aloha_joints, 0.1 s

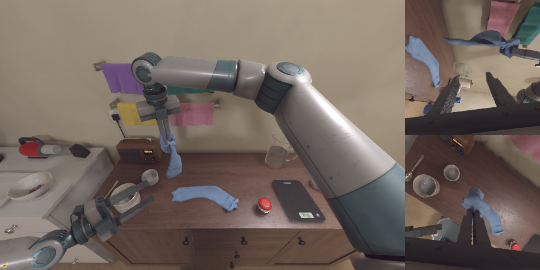R joints 108 -2 -88 82 99 -93 59, 575 145 481, 13 0 -99, 43 -90 6, 4. L joints 53 84 -103 142 -91 -29 -115, 428 204 345, 66 -75 -5, 22 13 97, 64. Torso joints 752. Base. Head 0 35. Camera 143 3 802, 82 0 -58, 0 -100 0
[0.924, 1.467, -1.797, 2.476, -1.581, -0.509, -2.006, 0.50, 1.880, -0.042, -1.529, 1.426, 1.736, -1.628, 1.028, 0.03, 0.752, 0.000, 0.000, 0.000, 0.000, 0.610]

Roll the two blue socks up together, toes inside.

[0.925, 1.467, -1.796, 2.477, -1.580, -0.508, -2.007, 0.50, 1.862, -0.024, -1.512, 1.452, 1.722, -1.618, 0.847, 0.04, 0.752, 0.000, 0.000, 0.000, -0.002, 0.610]
